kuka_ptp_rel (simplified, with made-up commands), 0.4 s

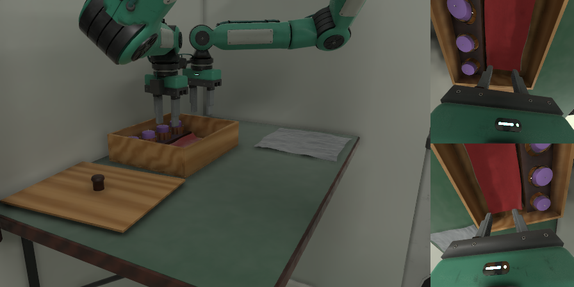R joints 32 33 -50 89 44 -88 -51, 560 -232 119, 0 0 -100, 100 1 0, 46. L joints 46 2 -72 68 44 -86 -29, 558 -73 118, 0 0 -100, -100 -1 0, 44. Torso joints 841. Base. Camera -95 666 371, 53 -79 -31, -83 -56 1

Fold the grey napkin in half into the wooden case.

R: PTP_REL {A1 -7.13, A2 3.53, A3 3.47, A4 8.48, A5 -2.00, A6 -1.14, A7 15.73}
L: PTP_REL {A1 1.12, A2 -1.36, A3 -2.83, A4 -0.54, A5 1.59, A6 0.75, A7 -11.37}
L: GRIP(49.8)
